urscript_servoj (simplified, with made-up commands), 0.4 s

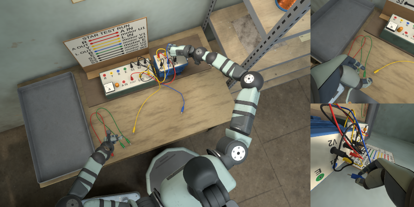R joints 112 56 38 81 -7 -10 -144, 667 -353 1048, 79 -22 -57, 26 96 0, 0, tips 10 31 104, 13 50 105, 6 38 52, -8 36 47. L joints 136 41 25 128 25 1 44, 429 151 1012, -7 -75 -65, -57 -51 65, 17, tips 13 -19 104, 13 -60 105, 5 -37 62, -8 -34 56. Torso joints 815. Base. Camera 209 72 2268, 20 -13 -97, -57 -82 0
right: servoj([1.9554, 0.9775, 0.6559, 1.4125, -0.1179, -0.1761, -2.5052])
right: rq_move(255)
right: set_thumb([0.010, 0.031, 0.104])
right: set_index([0.013, 0.050, 0.105])
right: set_middle([0.006, 0.038, 0.052])
right: set_ring([-0.008, 0.036, 0.047])
left: servoj([2.3792, 0.7152, 0.4328, 2.2328, 0.4370, 0.0219, 0.7718])
left: rq_move(201)
left: set_thumb([0.013, -0.019, 0.104])
left: set_index([0.013, -0.060, 0.105])
left: set_middle([0.005, -0.037, 0.062])
left: set_ring([-0.008, -0.034, 0.056])
set_torso([0.815])
set_base([0.000, 0.000, 0.0000])

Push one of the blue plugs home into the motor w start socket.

right: servoj([1.9102, 0.9450, 0.6601, 1.4188, -0.1494, -0.1279, -2.4965])
right: rq_move(254)
right: set_thumb([0.013, 0.046, 0.098])
right: set_index([0.015, 0.035, 0.099])
right: set_middle([0.006, 0.037, 0.053])
left: rq_move(200)
left: set_index([0.013, -0.061, 0.105])
left: set_ring([-0.008, -0.034, 0.055])
set_base([0.000, 0.000, -0.0003])
